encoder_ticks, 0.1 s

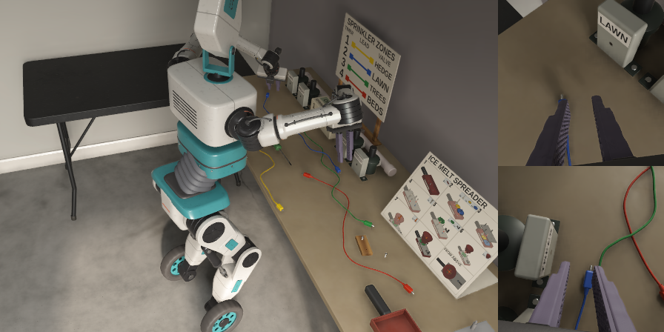R joints 113 34 -125 94 -80 86 -26, 477 -282 888, -7 -32 -94, -98 21 0, 30. L joints 104 42 -115 104 -118 81 -73, 566 299 888, 43 37 -82, 65 -76 0, 30. Torso joints 315. Base. Camera -735 -1292 2070, 46 62 -63, 82 -57 4
3339,2437,627,3112,1142,3027,1753,30,3230,2529,739,3226,708,2967,1218,30,315,0,0,2048

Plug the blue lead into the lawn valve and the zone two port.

3321,2424,621,3086,1148,3028,1783,30,3219,2526,731,3230,681,2959,1234,30,315,0,0,2048
